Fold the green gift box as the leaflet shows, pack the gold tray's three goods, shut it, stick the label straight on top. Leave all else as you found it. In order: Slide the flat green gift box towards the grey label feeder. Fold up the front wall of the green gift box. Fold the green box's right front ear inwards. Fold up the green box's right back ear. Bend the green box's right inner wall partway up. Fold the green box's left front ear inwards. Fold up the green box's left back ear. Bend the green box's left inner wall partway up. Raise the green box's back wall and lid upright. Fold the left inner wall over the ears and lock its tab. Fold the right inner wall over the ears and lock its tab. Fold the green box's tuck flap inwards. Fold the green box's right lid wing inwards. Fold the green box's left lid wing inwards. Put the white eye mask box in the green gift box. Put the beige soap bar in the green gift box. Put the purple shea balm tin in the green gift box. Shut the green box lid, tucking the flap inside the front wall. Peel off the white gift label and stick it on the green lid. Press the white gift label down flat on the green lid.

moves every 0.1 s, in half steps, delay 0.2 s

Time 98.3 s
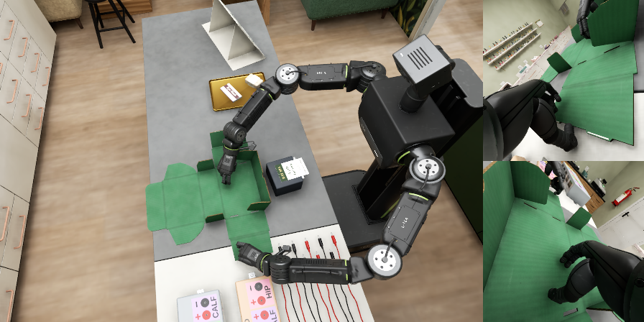C560 R477785400500600500461499408048t512507604i519569605m505567604r492534554l482533549e535724473 L493787322480597514581524447029t512489591i513432591m505463562r492466555l482467550e591735302

L497500510t504499500
L497494510
L496484512
L496476512t505498499
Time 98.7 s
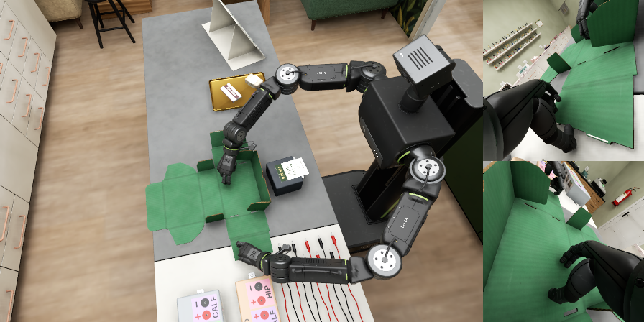C560 R477785400500600500461500408048t512507604i519569605m505567604r492534554l482533549e535724473 L493787323480597514581524447030t511490591i513432591m505463562r492466555l482467550e591735302

L496470514
L496466516t506498499
L493466517t506498499
L493466517
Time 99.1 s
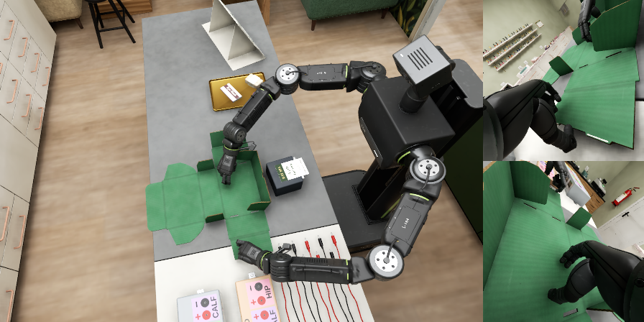C560 R477785400500600500461500408048t512507604i519569605m505566604r492534554l482533549e535724473 L493783323480597514581524447030t511490591i513432591m505463562r492466555l482467550e592733301

L493468517t506498499
L495470517
L496478516
hold
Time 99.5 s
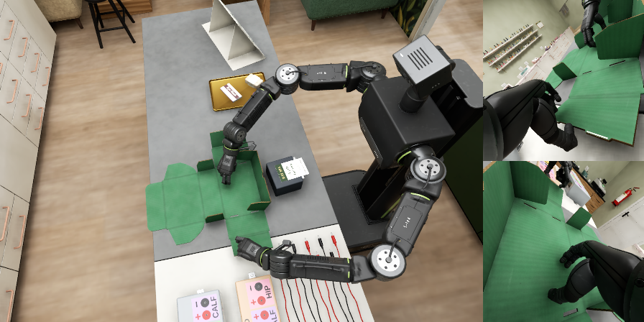C560 R477785400500600500461500408048t512507604i519569605m505567604r492534554l482533549e535724473 L493778324480597514581524447029t513489591i513432591m505463562r492466555l482467550e592731301

hold
Lt504499499
hold
Lt504500499
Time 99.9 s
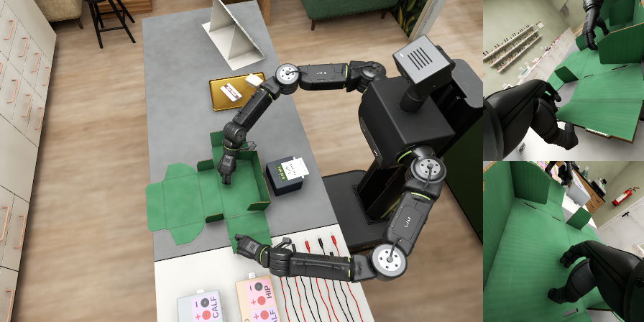C560 R477785400500600500461500408048t512507604i519569605m505567604r492534554l482533549e535724473 L493776325480597514581524447028t514488590i513432591m505463562r492466555l482467550e592729300

hold
L497500510
L495498517t503501499
L492492525
L491490533
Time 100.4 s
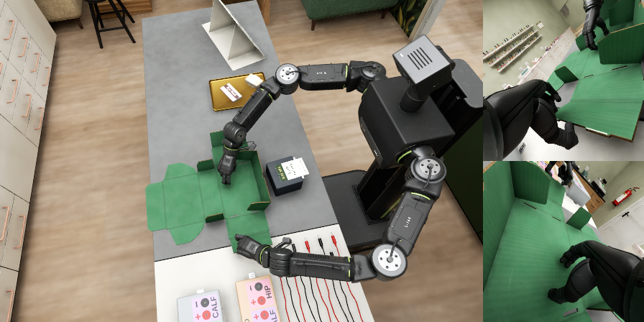C560 R477785400500600500461500408048t512507604i519569605m505567604r492534554l482533549e535724473 L493775325480597514581524447027t514488590i513432591m505463562r492466555l482467550e592729300

L490490537t503501499
L490492541
L489492543
L488490539
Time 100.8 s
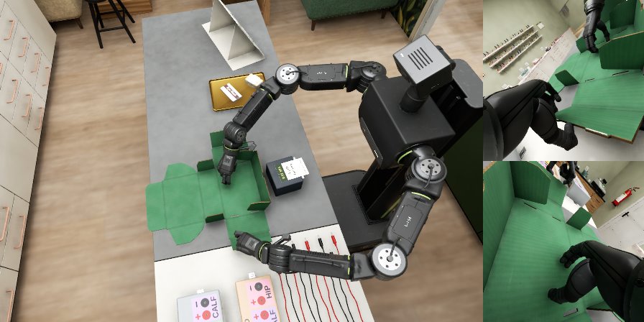C560 R477785400499600500461500408048t512507604i519569605m505567604r492534554l482533549e535724473 L492773328480597514581524447028t513488590i513432591m505463562r492466555l482467550e591728301

L491486535t501501499
L490492537t501501499
L490494541t501501499
L489496543t502500499
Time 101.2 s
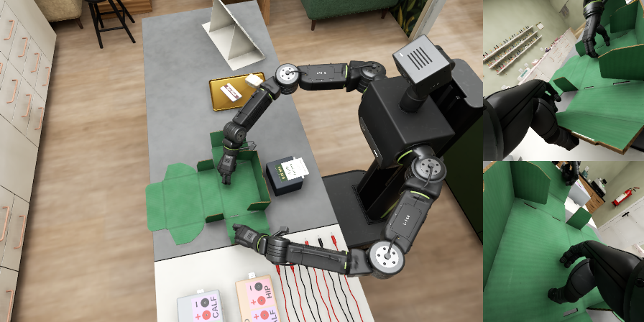C560 R477785400500600500461500408048t512507604i519569605m505567604r492534554l482533549e535724473 L491772334480597514581524447029t515489591i513432591m505463562r492466555l482467550e589727302

L490496539t503498499
L491498531
Lt507495498
Lt508494497r500502500
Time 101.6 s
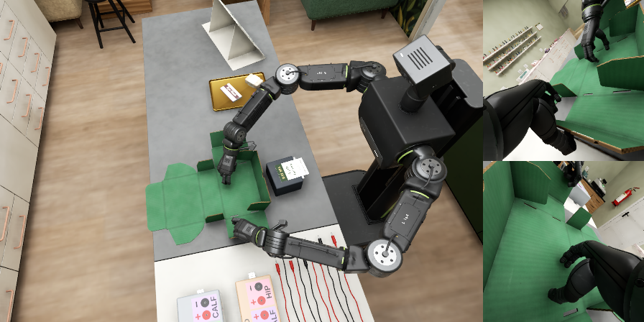C560 R477785400500600500461499408048t512507604i519569605m505567604r492534554l482533549e535724473 L490770339480597513581524446033t509493591i513432591m505463562r492465556l482467550e587726303

Lt509493497
Lt510492496
Lt510491495
Lt510490494r500502499
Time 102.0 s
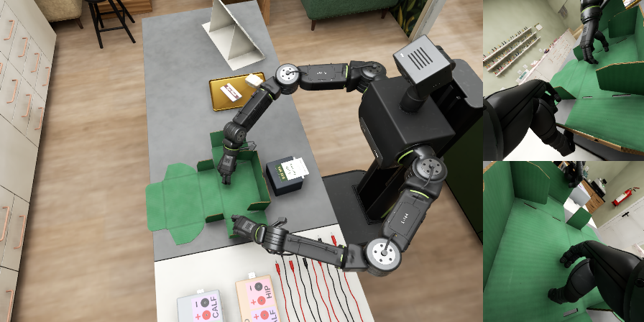C560 R477785400500600500461499408048t512507604i519569605m505567604r492534554l482533549e535724473 L490770341480597513580524446033t508494592i513432591m505463562r492465556l482467550e587726303

hold
hold
L497494495500498498500
L500490484502500498500m500502500
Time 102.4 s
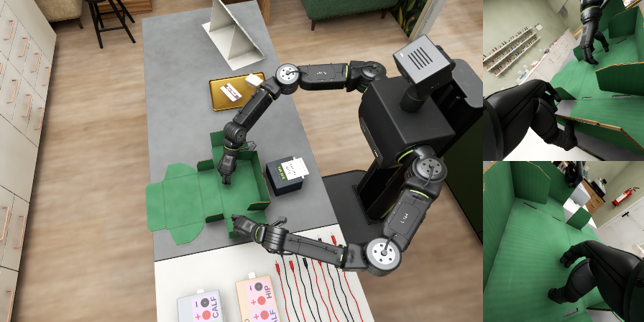C560 R477785400499600500461499408048t512507604i519569605m505567604r492534554l482533549e535724473 L490770341480597513580524446029t513489591i513432591m505462563r492467555l482467550e587726303

L508498461502512498500
L517512440504524499500
L527524425502536498500t504498496m500503500
L532532422504540499500t501500497i500501500r500499501
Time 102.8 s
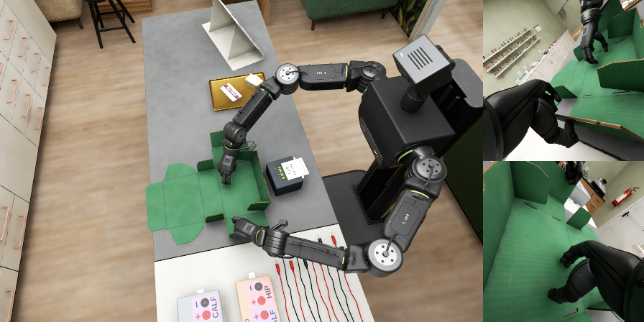C560 R477785400500600500461499408048t512507604i519569605m505567604r492534554l482533549e535724473 L491769337480597514579524443025t515485590i513432591m505463563r492467555l482467550e588726303

L526548437502530500500t500503499
L516564460t498504500i500502500m500499500
L508578477t496505502
L504580484500502498500t496504502e494534513
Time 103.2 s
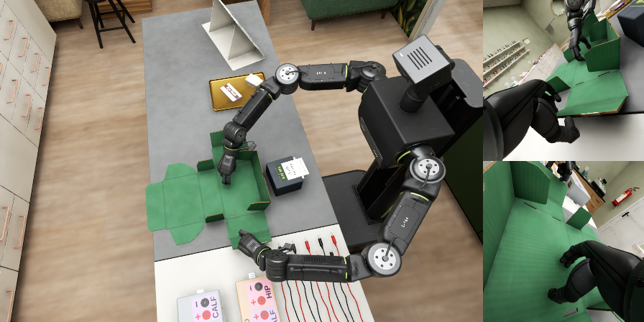C560 R477785400500600500461499408048t512507604i519569605m505567604r492534554l482533549e535724473 L495775326483597519567525430021t518483588i513433591m505465563r492467556l482467550e589732303

L501560490m500499500e494522511
L500536498t499499501i500502501e497508506
L497514518t499498500i500503500r500500499
L495502534t500492499i501508498m500500498r500500498l500500498
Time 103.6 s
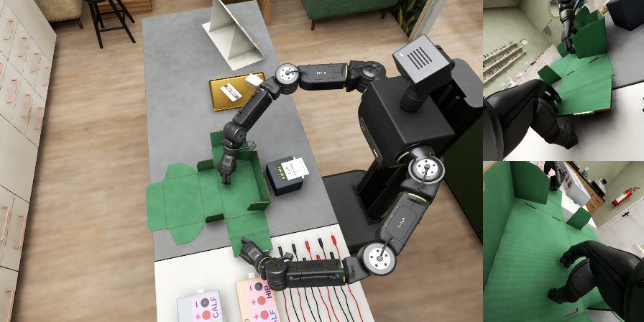C560 R477785400500600500461499408048t512507604i519569605m505567604r492534554l482533549e535724473 L496786324484597519566525429026t514487590i513434591m505464562r492467556l482467550e588737304

L499486536t501485496i502515495m500500497r500500497
L506470529t502484495i503515494l501500498
L507460523t502484495i503514495m500500497r500500498l501500498
L505458521500502500500i501508498m500500497r500500498
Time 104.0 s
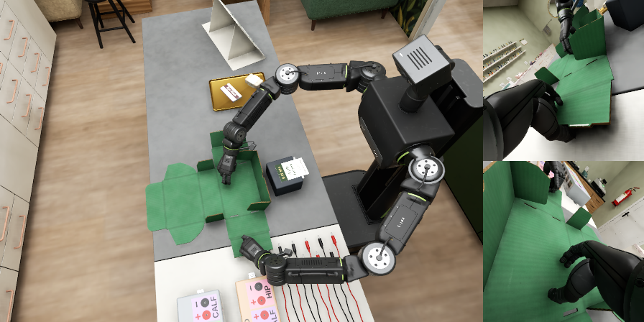C560 R477785400500600500461499408048t512507604i519569605m505567604r492534554l482533549e535724473 L496785328484597519566525429010t514477589i515446588m505463560r492467554l482467549e588737304

L503462523496516497500t502489497i500506500r500500498l500500498
L503468521493530495500t502507502i497489506m500500504r500501503l500501502
L503474523489542492500t503508502i498487506m500500505r500501504
L501476522489546492500t504505502i498492505r500501504
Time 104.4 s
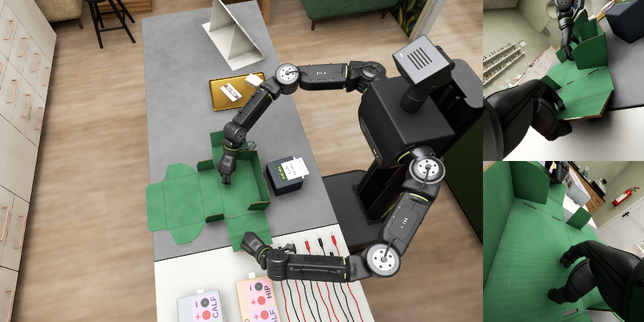C560 R477785400500600500461500408048t512507604i519569605m505567604r492534554l482533549e535724473 L497779330485597518563524426000t512471589i517456586m505464557r492465552l482467547e590734303

L498474524491536493500l500500501
L496470526t501499500i500502500
L497478522t501498499l500500501
hold
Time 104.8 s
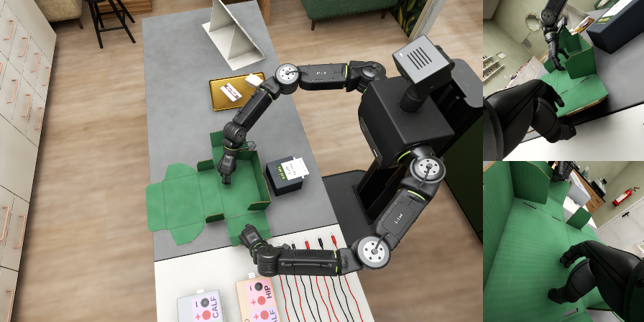C560 R477785400500600500461500408048t512507604i520569605m505567604r492534554l482533549e535724473 L498775334493599516546517413011t515478592i514446592m505464562r492467556l482468549e583732308

L497496506500500500500t500497499
Lt500497499
L498500502t500496499
Lt500496499r500499499
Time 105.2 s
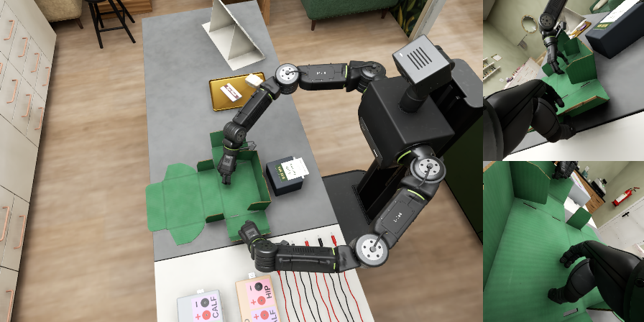C560 R477785400500600500461500408048t512507604i520569605m505567604r492534554l482533549e535724473 L498773336494599515544516412010t515477591i515446592m505464562r492467556l482468550e581731309

L500498502t499499499i500502500
L499490506t499497498i500503499r500500499
L502482510t500493497i501506497m500500498r500500497l500499498
L504474515t501489496i502508496m500500497l501500498e503480492
L504472517t502488495i502508496l501500498
L502478512t502487494i501507497m500500497r500500498l501500498
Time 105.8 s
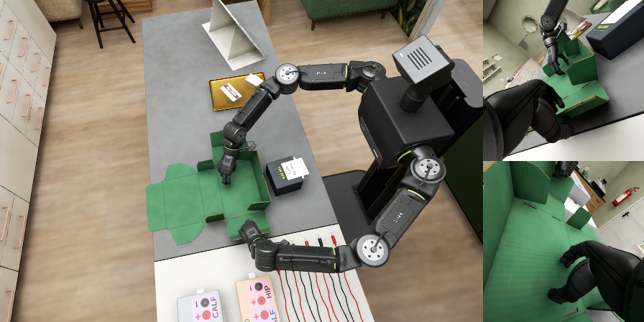C560 R477785400500600500461500408048t512507604i520569605m505567604r492534554l482533549e535724473 L498771336493599515544517412007t514476590i515449590m505464561r492466555l482467550e582730308

Lt502487494i500504499r500500498
L499494506m500500497r500500498l500500498
Lt503490496i500499502m500500497r500500498l500500498
Lt503489495i500500501r500500498
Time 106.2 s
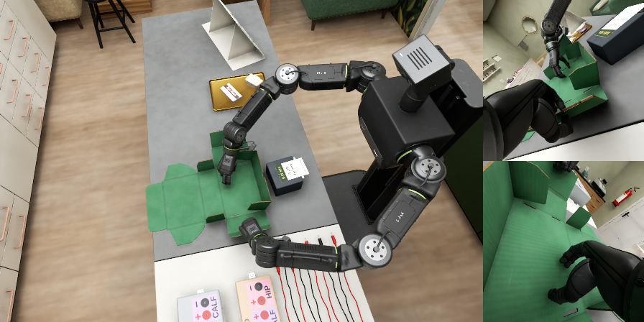C560 R477785400500600500461500408048t512507604i520568605m505567604r492534554l482533549e535724473 L499768338494599515544516411000t513473590i517458587m505464557r491464553l483467547e582728307

Li500501500m500500498r500500498l500500498
Lt503488495i500501499m500499498r500500498l500499498
Li500501499r500500498
Lr500500498
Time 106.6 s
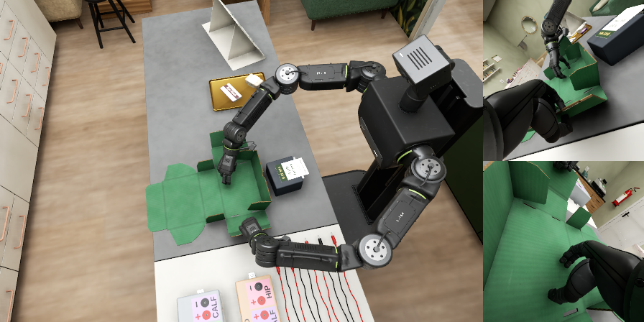C560 R477785400500600500461500408048t512506604i520568605m505567604r492534554l482533549e535724473 L499767338494599515543516411000t513473590i517459588m505463554r491462553l482467545e582727307

Ll500499499
Lm500500499
L497498506500498500500
L496486516496498497500l500499500
L492470527491498495500
L490456541483498491500
L486450551475500488500t503489494
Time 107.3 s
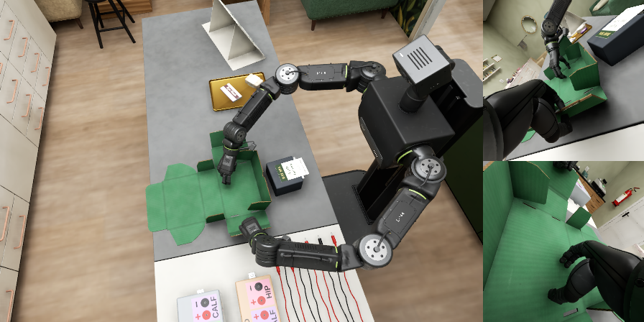C560 R477785400500600500461500408048t512506604i520568605m505567604r492534554l482533549e535724473 L499767338494599514544515411000t513472590i517459587m505462553r491461552l482465543e582727307

L485450560472500486500
L482452566472498486500
L481458570474498488500t503490495
L482460568477498488500
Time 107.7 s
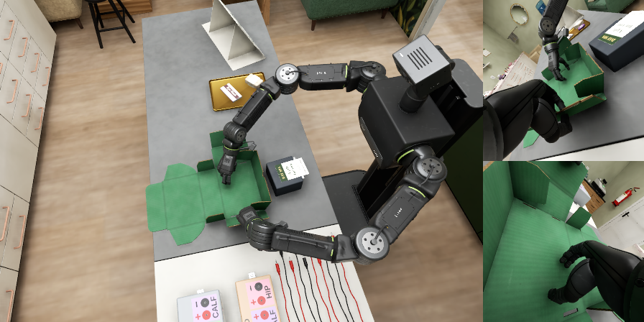C560 R477785400500600500461500408048t512507604i520569605m505567604r492534554l482533549e535724473 L497760345499600503544503410000t513472590i517459587m505462553r491461552l482465543e578721311

L486468552t503489494
Lt503485493i501505499r500501499
L496492514t502489495i502509495r500501499
Lt501490496i502511493
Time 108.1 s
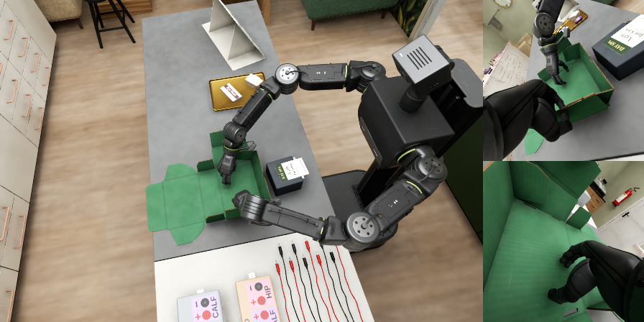C560 R477785400500600500461499408048t512507604i520569605m505567604r492534554l482533549e535724473 L495754354506599490544488411000t514469589i516456589m505462552r491461551l482465543e571715319

Li503512492r500501499
Lt502490495i503512491r500501499
Li503512491
hold
L498502500498500500500t501492496i502510493r500500499
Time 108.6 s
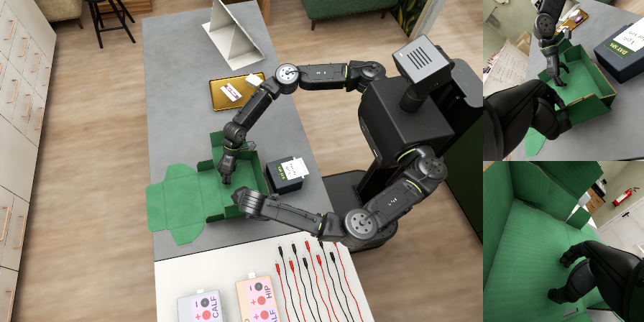C560 R477785400500600500461499408048t512507604i520569605m505567604r492534554l482533549e535724473 L495753356506599489544488411000t514468591i516456591m505462552r491463549l482465543e570714320

Lt501497499i501503498e500490502
L498500498t500501500i500499500r500500501
L498496498i499498500r500500501
L499492496t500502500i499497500
L497480491t500503500
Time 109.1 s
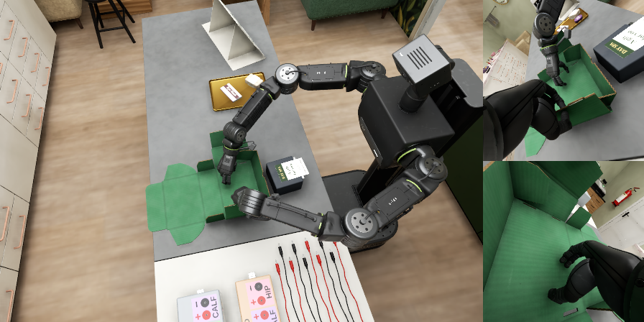C560 R477785400500600500461499408048t512507604i520569605m505567604r492534554l482533549e535724473 L495753356506599489544487411000t514469591i516455591m505462552r491463549l482465543e570713320

L498464490t500506499i499494500m500500502r500501501l500501501
L489458490499498510500t500512499i498489500m500501505r500502503l500500502
L478462497495496521500t500510500i498489500m500502506r500501502l500501503e507476493
L461480506492492537500t500504500i499493500m500501506r500502503e512484486
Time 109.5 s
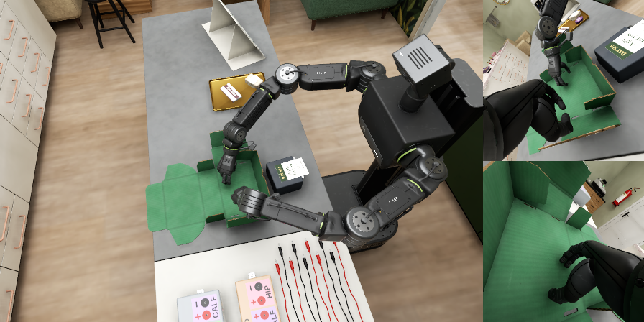C560 R477785400500600500461499408048t512507604i520569605m505567604r492534554l482533549e535724473 L495749354506599489544487411005t513474591i515450591m505463553r491463550l482465544e571712320

R501528504 L445498516489490549500m500500505r500502503l501502503e515492484
R502516502 L436510523487488559500l501501503
R502502498 L436516525487490561500l501501502
R511492483 L452512521491494547500r500500501l500500502
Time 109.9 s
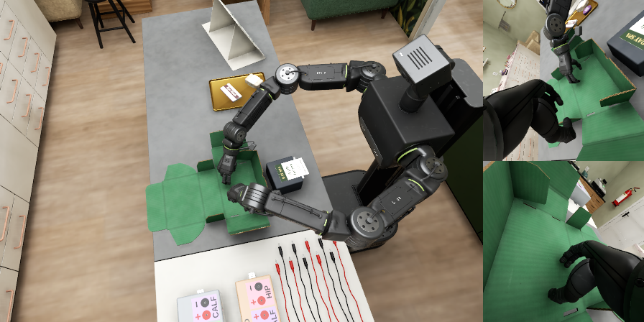C560 R477785400500600500461500408048t512507604i520569605m505567604r492534554l482533549e535724473 L488746355487598484550492414015t513480591i514441591m505464561r491466554l482467547e572709319

R521486467 Lt501500500m500500501
R537486443
R549490433m500502500r500499501l500500501 Ll500500501
R543504446
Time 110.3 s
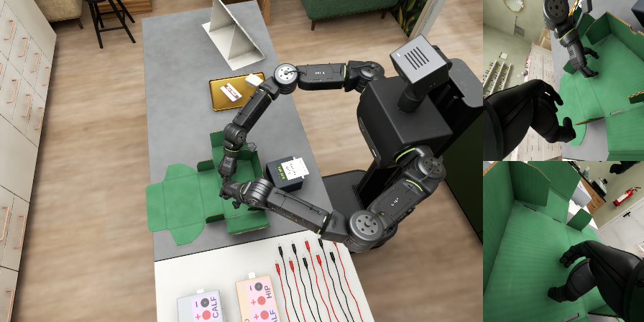C560 R478784397500600500461500408047t513509604i520569605m505568605r492534554l482533549e535723472 L480748358466591478554500416015t514480591i514441591m505464562r491466555l482467549e574710317

R525518467
R510526487
R505528497
R504528501
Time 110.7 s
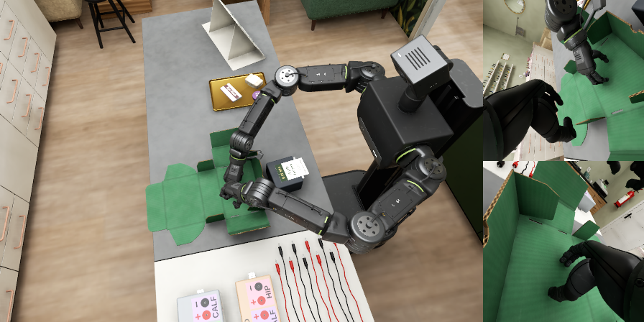C560 R484785389500600500461500408047t513509604i520569605m505569605r492533555l482533550e535722468 L480747357465591478554501416015t514480591i514441591m505464562r491466555l482467550e574710316

hold
hold
Rt501501501i501502501m501502501
hold
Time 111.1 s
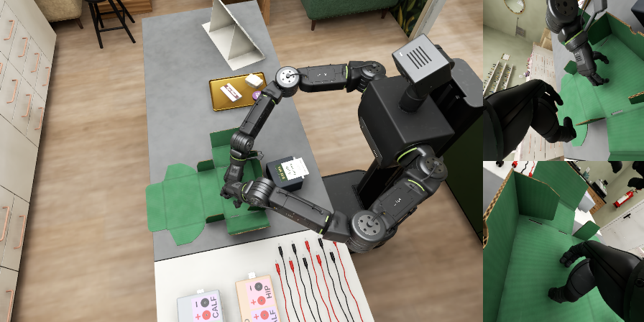C560 R484785388500600500461500408048t512508604i519568605m505569605r492533555l482533550e535722467 L480747358465591478554501416015t514480591i514441591m505464562r491466555l482467550e574710317

Rt501502501i501503501
Rm501503501
R504528503i502504500 Lt500502503i499497505
Rt501502501 Lt500510510i498487511
Lt501521513i499477512
Ri501504500 Lt501526509i500478507
Rt501502500m500503501 Lt499519503i501484501
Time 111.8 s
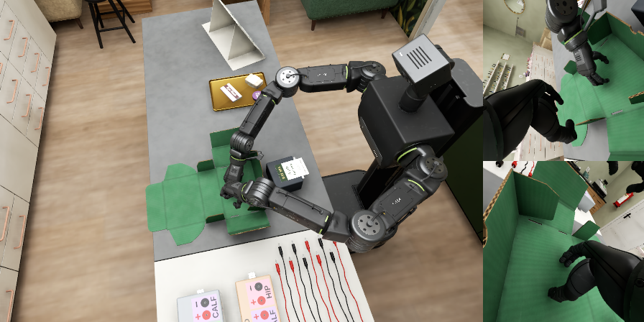C560 R484785388500600500461500408048t512508605i520569605m506569605r492533555l482533550e535723467 L480747358465591478554501416026t514486598i512432601m505464562r491466555l482467550e574710317

Lt498509499
Rt502503500 Lt498504499
hold
Rm500503502 L494506499498500502500t499493501i500502501
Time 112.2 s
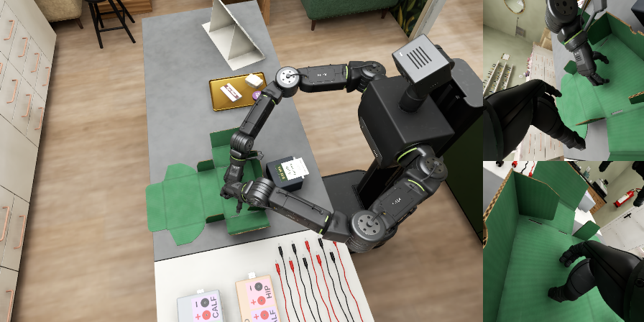C560 R484785388500600500461500408048t512508604i521570605m505569605r492533555l482533550e535723467 L480747358465591478554501416059t514508604i513411604m505464562r491466555l482467550e574710317

Ri500502501m500504502 L476534500490498511500t500487501i500508501
L455566501481498521500t500485501i500511502
L439592501471498532500t500489500i500511501
Ri500502500 L435600500468498536500t500489500i500512500e473534534
Rm501504501e499506492 L446584498473500528500t500487500i500510500
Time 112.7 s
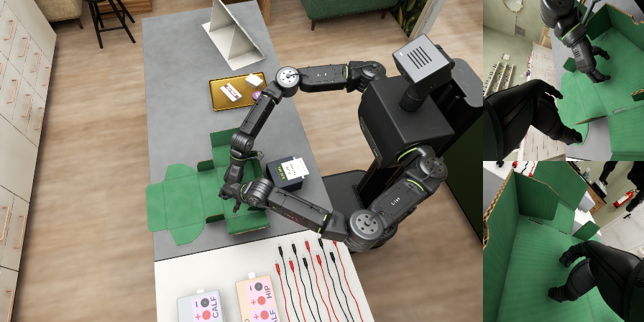C560 R484784388499600499461499408048t512509604i520570606m505569605r492533555l482533550e535723468 L477751358461588474555500416044t513498605i513419605m505464562r491466555l482467550e572712318

L462562496483500520500t500488500i500509500
Rt503503501i499502500 L475538494490500511500i500511500
L483526493t500499499i500504499
L487520494t501487497i501515497m500500498r500500498l500500498
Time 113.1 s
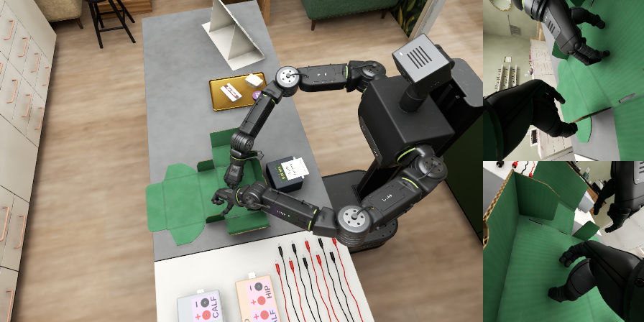C560 R484785388500600499461499408048t512509604i521570606m505569605r492533555l482533550e535722467 L468764357448576462556496417024t513484605i513432606m505464563r491466555l482467550e568716323

Rm501505501 L489516494t500501500i500502500m500499500r501500500l501500500
Rt503504500 L490514497t501491498i501512498m500500499r500500499l500500499
L491514495t499505501i499497501m500500501r500500501l500500501
Ri499501499 L491516495t500504501
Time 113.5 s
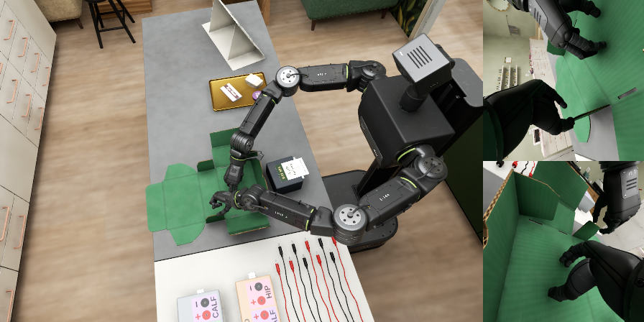C560 R484784388500600500461500408048t512509605i520570606m505569605r492533555l482533550e535721467 L466768356447575460556496417009t513476603i513444604m505464561r492466554l482467549e567719325

Rt503503500 L489518492t500506502
L487518490500500500500t502503501
Ri500499500 L487520492
L489520492t506497500
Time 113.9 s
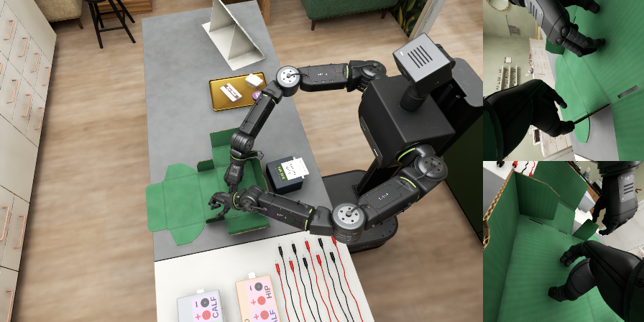C560 R484785389500600500461500408049t512509604i519571605m505570605r492533555l482533550e535722467 L465769356446574460556496417017t509482604i513442605m505464562r492466555l482467550e567720326

Ri501498501 L489520494t507494500
Rt504503501 L489522494t509491500
Rm501504502 L487522494t511488500
L487524494t512486499
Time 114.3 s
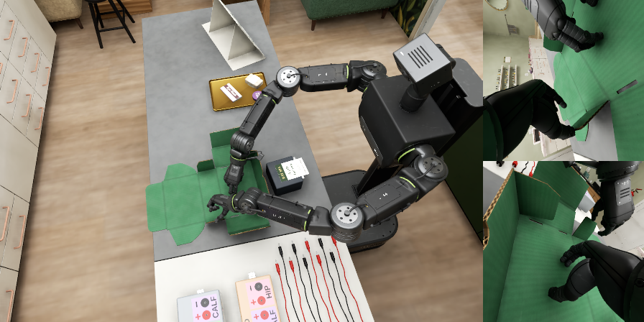C560 R484785388499600500461500408049t512509604i519571605m505570605r492533555l482533550e535722467 L463770354446574459556495417024t507489605i513442605m505464562r492466555l482467550e566721327

Rm500504502 L487526494t514483499
Ri501498500 L486528496t515480498
L486528498t512492500i500503500
Lt508495500i500505500
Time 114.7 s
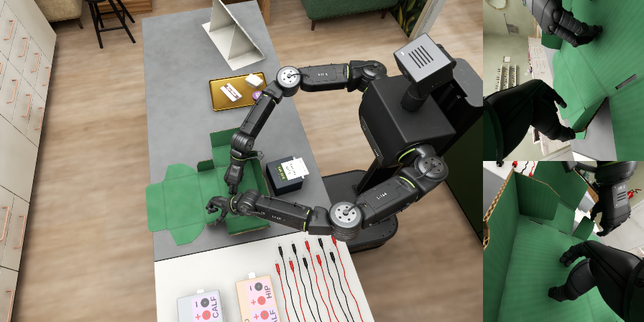C560 R484784388499600500461500408048t512509605i520570606m505570605r492533555l482533550e535722467 L462771353446574459556495418027t506492604i513442605m505464562r492466555l482467550e565722328

Rt505503500 Lt508499500i500505500
Lt507498501i500505500
Rt505504500i499500500 Lt507498501i501505500
Rm501506501 L497508504t507499501i501505500
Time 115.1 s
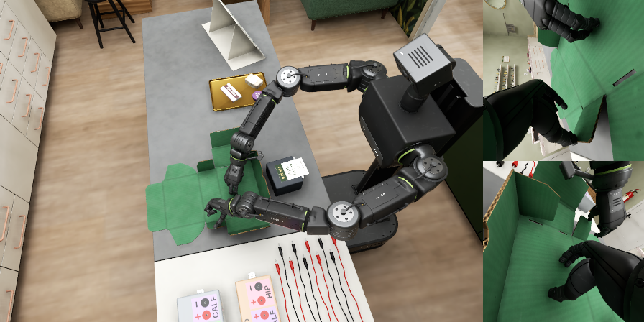C560 R484784388499600500461500408048t512508605i521569606m505569605r492533555l482533550e535722467 L461774352447574459556495418033t506500604i513446605m505464562r492466555l482467550e565724329

Rt506505500 Lt507498501i500506500
Lt507498501i500505500
Lt508498501i501506500
Ri499500499 Lt508495502i501504499
